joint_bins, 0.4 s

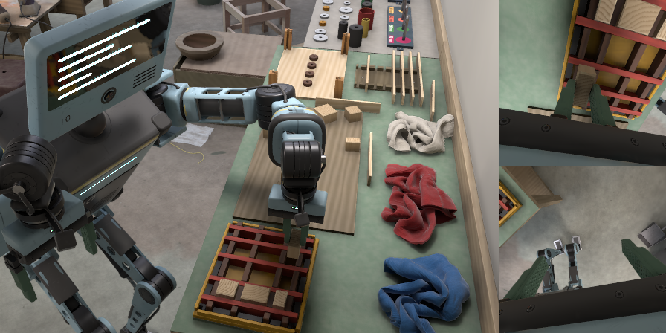R joints 22 137 43 106 139 -94 42, 414 -278 272, 0 0 -100, 0 -100 0, 110. L joints 136 23 -83 74 96 -103 -13, 606 133 119, 0 0 -100, -92 -40 0, 23. Torso joints 259. Base. Camera 999 -546 930, -47 62 -62, 80 60 -1

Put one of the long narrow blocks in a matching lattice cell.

128 128 128 129 128 129 128 255 117 104 127 108 119 137 127 1 129 128 128 128
